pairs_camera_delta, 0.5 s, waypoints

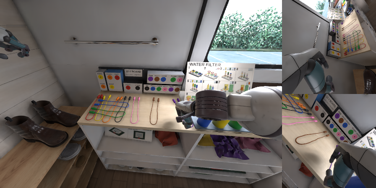R 231 148 522, 21 78 59, -10 -58 81, 14, tips 24 34 133, 26 82 135, 8 54 93. L -555 -162 413, -25 45 86, -86 30 -41, 16, tips 24 -33 133, 26 -84 135, 9 -54 93. Base. Head 0 35. Camera 454, 0 -81 -58

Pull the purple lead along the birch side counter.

R: position x=+42 y=+15 z=-16 rotation rx=-0.2 ry=+8.9 rz=+5.6 grip=+1 thumb thumb_x=+0 thumb_y=+0 thumb_z=+0 index index_x=+0 index_y=-1 index_z=+0 middle middle_x=+0 middle_y=+0 middle_z=+0 | L: position x=+0 y=+0 z=+0 rotation rx=+0.0 ry=-0.1 rz=+0.0 grip=-1 thumb thumb_x=+0 thumb_y=+0 thumb_z=+0 index index_x=+0 index_y=+0 index_z=+0 middle middle_x=+0 middle_y=+0 middle_z=-1 | base forward=+0 left=+0 turn_left=+0.0
